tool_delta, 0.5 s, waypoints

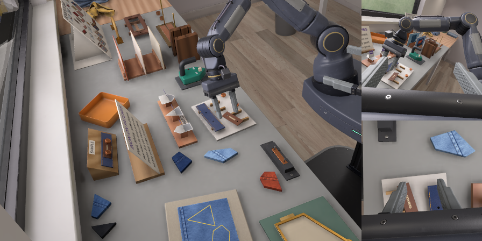R 60 736 846, 16 91 -39, -92 0 -38, 50. L 343 508 721, -69 7 72, 68 -24 69, 110. Camera 826, -9 66 74, 99 13 0

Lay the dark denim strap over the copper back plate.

R415532493501500498500 L500500500500500500500
